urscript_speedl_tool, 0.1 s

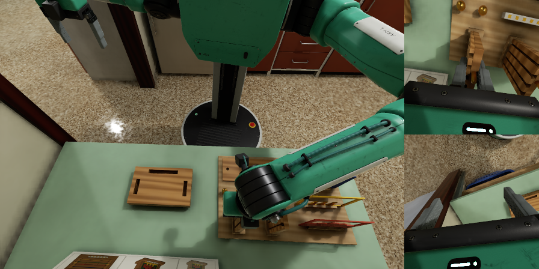R -348 320 528, 0 100 0, 97 0 -25, 110. L 94 542 94, 0 100 0, 100 0 -5, 18. Base. Camera 656, -2 85 53, 100 2 0

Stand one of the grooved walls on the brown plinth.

speedl(in_tool([0.000, 0.000, 0.000, 0.00, 0.00, 0.00]), a=5) # right
rq_move(0) # right
speedl(in_tool([0.006, -0.007, -0.087, 0.00, 0.00, 0.00]), a=5) # left
rq_move(255) # left
set_base([0.000, 0.000, 0.00])
